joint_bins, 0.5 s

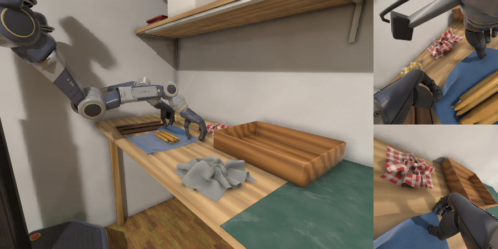R joints -31 45 39 56 -45 -60 32, 653 -142 775, 0 1 -100, 89 -46 0, 33, tips 15 23 124, 21 71 125, 4 71 125, -12 72 122, -27 74 109. L joints -14 33 -15 71 -12 -70 33, 594 29 789, 2 0 -100, -100 -6 -2, 0, tips 14 -38 125, 23 -48 125, 7 -49 126, -10 -43 56, -22 -42 51. Torso joints 554. Base. Camera 226 -893 1070, 44 86 -27, 89 -46 1

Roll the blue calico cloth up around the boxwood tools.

126 126 128 130 128 126 128 41 128 133 128 128 123 128 128 121 128 128 121 128 128 122 128 128 128 128 128 128 128 128 0 128 128 128 128 128 128 128 128 128 128 128 128 128 128 128 128 128 128 128
